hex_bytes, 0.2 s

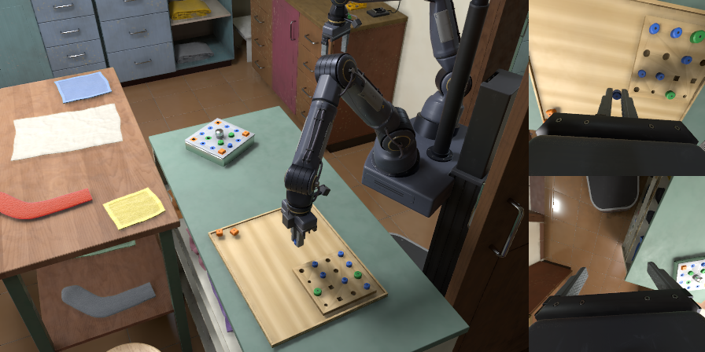R 254 849 1734, 0 100 0, -67 0 -74, 110. L 89 1066 1006, 0 100 0, 50 0 -87, 15. Base. Camera 1157, 0 64 77, 100 1 0

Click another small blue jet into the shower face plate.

80080080080080080000087A5AF7FF807800787FF2800800800
